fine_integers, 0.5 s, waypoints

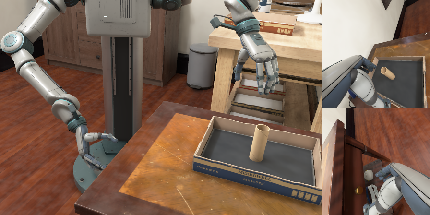R 555 -6 53, 20 96 -22, 64 -30 -71, 80, tips 15 0 122, 21 95 122, 3 95 123, -13 95 119, -28 94 102. L 612 394 338, 0 0 -100, -92 -40 0, 89, tips 15 5 122, 21 -99 120, 4 -100 123, -13 -101 120, -28 -98 100. Camera 1372 97 658, -88 7 -46, 5 100 5
55532,-648,5344,-17762,-5023,-6803,8020,1489,2,12196,2141,9503,12158,349,9541,12273,-1273,9548,11933,-2796,9447,10210,61223,39425,33830,-26221,17250,15,8947,1520,491,12213,2110,-9897,12050,413,-10015,12271,-1264,-10056,11967,-2835,-9826,10027

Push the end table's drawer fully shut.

55434,-751,5355,-17743,-5043,-6784,8077,1467,-4,12194,2146,9502,12182,354,9561,12272,-1265,9519,11927,-2791,9454,10179,61248,39419,33812,-26223,17248,17,8963,1514,459,12217,2105,-9843,12085,420,-9974,12269,-1259,-10077,11962,-2831,-9837,10058
